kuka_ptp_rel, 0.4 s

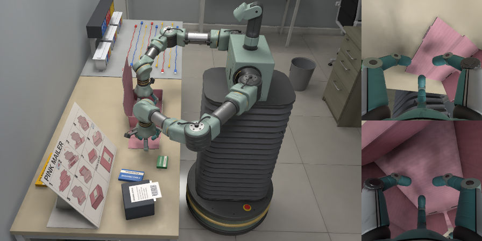R joints 90 10 -100 81 -117 96 98, 525 4 21, 0 0 -100, -57 82 0, 47, tips 0 -32 133, 27 16 133, -27 16 133. L joints 85 57 -92 103 -112 90 -9, 485 276 27, 1 -21 -98, 89 -45 11, 47, tips 0 32 132, 27 -16 132, -27 -16 133. Torso joints 285. Base. Camera 339 1412 1105, 0 -77 -64, -100 -2 3

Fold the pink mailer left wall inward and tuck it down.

R: PTP_REL {A1 -2.98, A2 -0.28, A3 -0.72, A4 -1.29, A5 -1.53, A6 -2.09, A7 1.79}
R: GRIP(46.7)
L: PTP_REL {A1 -1.84, A2 -1.39, A3 -0.02, A4 -0.71, A5 -0.76, A6 -1.65, A7 1.32}
L: GRIP(47.1)
